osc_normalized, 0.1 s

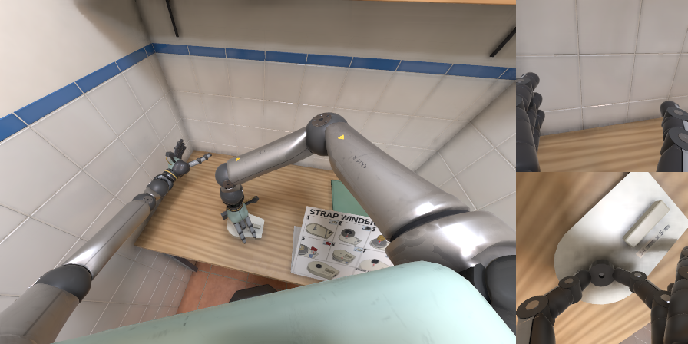R 443 12 60, 0 -2 -100, -92 -39 0, 23, tips 0 -21 145, 23 88 141, 0 19 146, -23 82 144. L 764 173 204, 82 -58 3, -58 -82 -6, 126, tips 0 76 145, 23 -74 147, 0 -74 147, -23 -74 147. Camera 131 -12 765, 62 -12 -77, -18 -98 0

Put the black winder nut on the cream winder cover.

[-0.001, 0.000, -0.004, -0.001, 0.001, -0.035, 0.88, 0.000, 0.009, -0.009, 0.000, 0.000, 0.000, 0.000, -0.009, -0.006, 0.000, -0.010, 0.005, 0.000, 0.000, 0.000, 0.000, 0.000, 0.000, -1.00, 0.000, 0.000, 0.000, 0.000, 0.000, 0.000, 0.000, 0.000, 0.000, 0.000, 0.000, 0.000]
